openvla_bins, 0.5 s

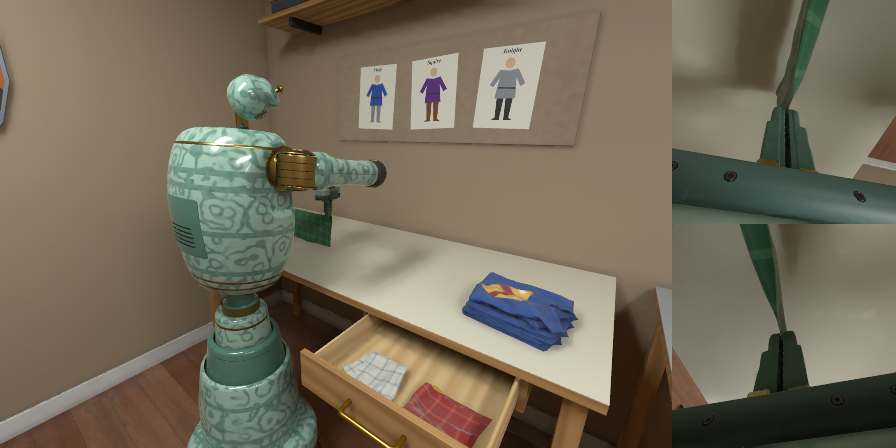R -33 -36 1364, 1 96 28, 63 -22 74, 2. L -223 -81 1511, 2 96 28, -62 23 -75, 2. Base. Camera 1320, -1 -96 -29

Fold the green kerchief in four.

158 124 141 128 82 114 3 135 135 104 128 83 116 2 128 128 128
